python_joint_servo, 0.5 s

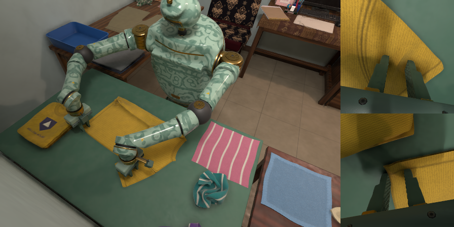R joints 96 43 -84 82 -131 106 99, 610 -278 774, 0 0 -100, -100 7 0, 23. L joints 103 3 -97 44 123 -99 -23, 674 65 774, 0 0 -100, 100 -8 0, 27. Torso joints 168. Base. Camera 887 336 1541, -57 -29 -77, -49 87 3
right.servo_j([1.682, 0.759, -1.472, 1.439, -2.285, 1.843, 1.736])
right.gripper.move(0.023)
left.servo_j([1.806, 0.053, -1.694, 0.765, 2.142, -1.722, -0.407])
left.gripper.move(0.027)
torso.move(0.168)
base.move(0.000, 0.000, 0.000)

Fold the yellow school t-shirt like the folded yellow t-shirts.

right.servo_j([1.672, 0.775, -1.468, 1.474, -2.291, 1.836, 1.758])
right.gripper.move(0.014)
left.servo_j([1.809, 0.085, -1.700, 0.839, 2.138, -1.716, -0.368])
left.gripper.move(0.015)
